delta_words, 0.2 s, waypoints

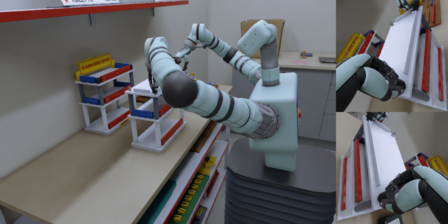R 48 322 1224, -2 100 0, -94 -2 -33, 15, tips 13 24 104, 18 52 105, 4 51 105. L -68 321 980, -1 100 5, 33 5 -94, 15, tips 13 -26 104, 18 -54 105, 4 -54 106. Base. Camera 1507, -2 40 91, 100 5 0

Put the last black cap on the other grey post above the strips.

R down 5 tipaway 0 close 14t501515496i499491497m500494498 L down 6 close 15t501489497i500506498m500506498 B500500500
